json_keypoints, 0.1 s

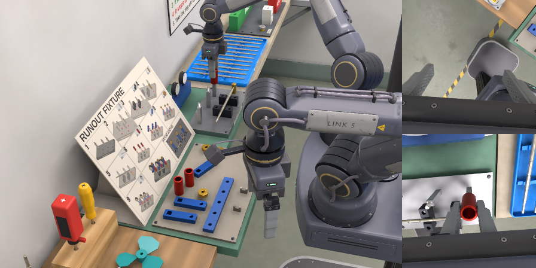R 519 -379 916, 0 0 -100, -2 -100 0, 25. L 210 414 1111, 0 0 -100, 42 -91 0, 110. Base. Camera 102 1078 1775, 25 -76 -59, -96 -28 -4
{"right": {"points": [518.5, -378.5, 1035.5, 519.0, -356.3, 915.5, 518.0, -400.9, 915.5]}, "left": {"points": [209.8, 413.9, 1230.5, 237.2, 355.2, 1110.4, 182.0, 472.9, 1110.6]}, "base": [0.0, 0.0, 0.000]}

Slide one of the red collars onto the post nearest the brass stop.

{"right": {"points": [518.4, -378.4, 1009.0, 518.6, -368.2, 889.0, 518.1, -388.2, 889.0]}, "left": {"points": [209.8, 414.2, 1230.4, 237.1, 355.3, 1110.4, 182.0, 473.0, 1110.5]}, "base": [0.1, -0.1, 0.000]}
